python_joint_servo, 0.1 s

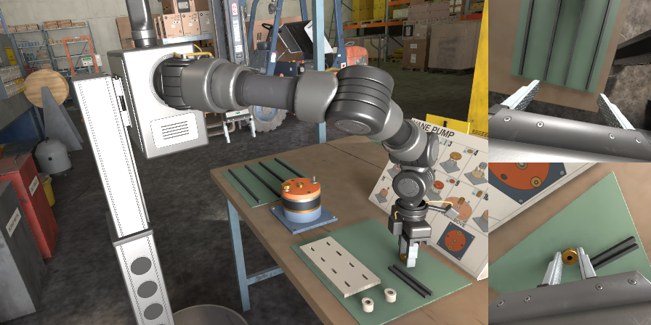R joints 84 60 -123 78 -52 5 -42, 466 -557 15, 0 0 -100, -47 -89 0, 28. L joints 97 50 -113 122 -59 0 64, 428 264 148, -2 -25 -97, -100 9 0, 110. Torso joints 838. Base. Camera -148 -1005 575, 39 85 -37, 89 -45 -11
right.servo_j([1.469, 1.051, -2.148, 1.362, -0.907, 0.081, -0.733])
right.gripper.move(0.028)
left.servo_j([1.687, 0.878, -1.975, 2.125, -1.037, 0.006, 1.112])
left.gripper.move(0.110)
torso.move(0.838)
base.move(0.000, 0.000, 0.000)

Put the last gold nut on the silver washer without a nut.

right.servo_j([1.484, 1.058, -2.148, 1.385, -0.919, 0.073, -0.740])
right.gripper.move(0.000)
